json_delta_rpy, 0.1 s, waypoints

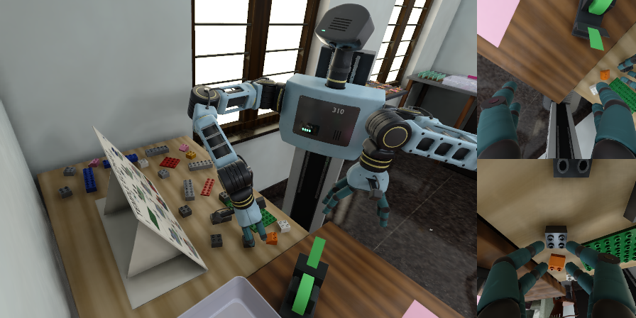R 483 -72 38, -21 27 -94, -79 -61 0, 30, tips 19 -25 130, 19 21 129, -19 22 129, -19 -21 129. L 431 151 190, -1 0 -100, 19 -98 0, 112, tips 19 66 131, 19 -66 131, -19 -66 131, -19 66 131. Base. Camera 1013 76 624, -78 -33 -53, -43 90 8

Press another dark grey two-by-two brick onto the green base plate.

{"right": {"position": {"x": -0.1, "y": 0.0, "z": -11.5}, "rotation": {"roll": -0.4, "pitch": -0.3, "yaw": -0.2}, "grip": 0.36, "thumb": {"thumb_x": 0.0, "thumb_y": -3.7, "thumb_z": 1.1}, "index": {"index_x": 0.0, "index_y": 7.4, "index_z": 2.1}, "middle": {"middle_x": 0.0, "middle_y": 7.3, "middle_z": 2.3}, "ring": {"ring_x": 0.0, "ring_y": -7.3, "ring_z": 2.3}}, "left": {"position": {"x": -0.1, "y": -0.5, "z": 0.1}}, "base": {"forward": 0.0, "left": -0.2, "turn_left": 0.0}}
